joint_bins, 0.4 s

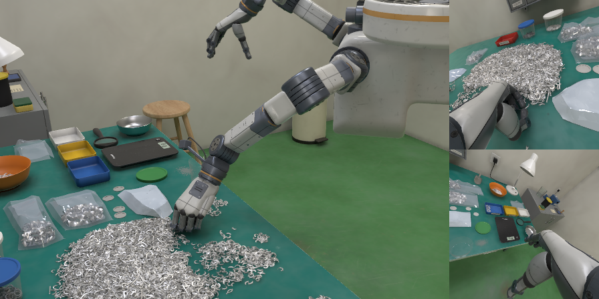R joints 121 7 -80 91 -96 99 -97, 411 70 335, 0 0 -100, 100 0 0, 96, tips 15 -12 123, 21 106 124, 4 106 125, -13 107 122, -28 104 102. L joints -55 103 16 98 41 -49 133, 409 501 -5, 26 -7 -96, -21 -98 1, 0, tips 18 -38 106, 19 -55 107, 6 -43 74, -10 -40 66, -21 -39 59. Torso joints 476. Camera -42 1509 663, 29 -88 -39, -95 -30 -3

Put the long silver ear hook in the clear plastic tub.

128 127 128 127 128 128 128 255 128 128 128 128 128 128 128 128 128 128 128 128 128 128 128 123 131 129 126 127 131 132 0 128 127 128 128 131 128 128 128 128 128 128 128 128 128 128 128
